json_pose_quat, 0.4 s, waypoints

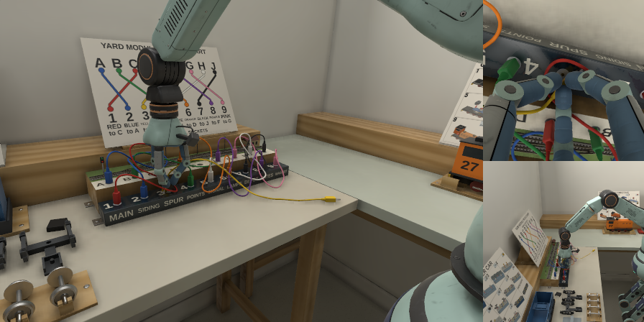R 551 125 61, 0 0 -100, 24 97 0, 3, tips 0 -11 147, 10 5 147, -7 4 145. Base. Camera -39 349 326, 76 -56 -33, -58 -81 4
{"arm": {"position": [0.551, 0.125, 0.061], "rotation": [0.001, 0.120, 0.993, -0.002], "gripper": 0.003, "thumb": [0.000, -0.011, 0.147], "index": [0.010, 0.005, 0.147], "middle": [-0.007, 0.004, 0.145]}, "base": [0.000, 0.000, 0.000]}

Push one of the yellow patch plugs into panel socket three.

{"arm": {"position": [0.551, 0.125, 0.077], "gripper": 0.026, "thumb": [0.000, -0.019, 0.147], "index": [0.016, 0.009, 0.147], "middle": [-0.020, 0.012, 0.147]}}
